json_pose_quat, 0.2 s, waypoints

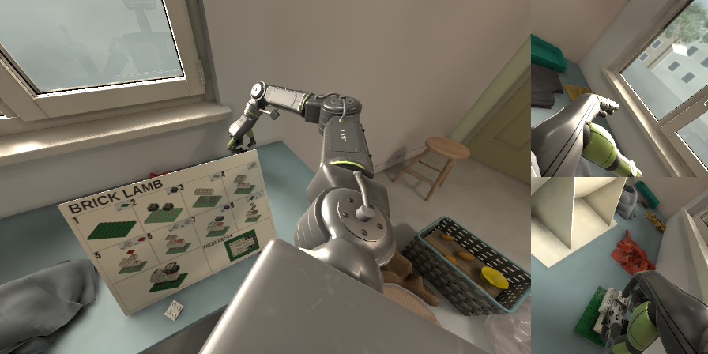R 443 -525 863, 4 -5 -100, 43 90 -2, 28, tips 16 17 107, 16 77 107, 6 44 70, -10 40 61, -22 39 56. L 510 202 1088, 62 -77 -12, -78 -62 -2, 96, tips 15 12 123, 21 -106 124, 4 -106 125, -13 -107 122, -28 -104 102. Head -59 44. Camera 63 -72 1282, 37 -61 -70, -86 -52 0
{"right": {"position": [0.443, -0.525, 0.863], "rotation": [0.027, 0.221, 0.975, -0.018], "gripper": 0.028, "thumb": [0.016, 0.017, 0.107], "index": [0.016, 0.077, 0.107], "middle": [0.006, 0.044, 0.070], "ring": [-0.010, 0.040, 0.061], "little": [-0.022, 0.039, 0.056]}, "left": {"position": [0.510, 0.202, 1.088], "rotation": [0.279, 0.672, -0.331, 0.601], "gripper": 0.096, "thumb": [0.015, 0.012, 0.123], "index": [0.021, -0.106, 0.124], "middle": [0.004, -0.106, 0.125], "ring": [-0.013, -0.107, 0.122], "little": [-0.028, -0.104, 0.102]}, "head": [-1.028, 0.768]}

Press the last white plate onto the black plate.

{"right": {"position": [0.433, -0.516, 0.870], "rotation": [0.053, 0.222, 0.973, -0.021], "gripper": 0.029, "thumb": [0.015, 0.017, 0.106], "middle": [0.006, 0.044, 0.074], "ring": [-0.010, 0.040, 0.064], "little": [-0.022, 0.039, 0.059]}, "left": {"position": [0.510, 0.203, 1.087]}}
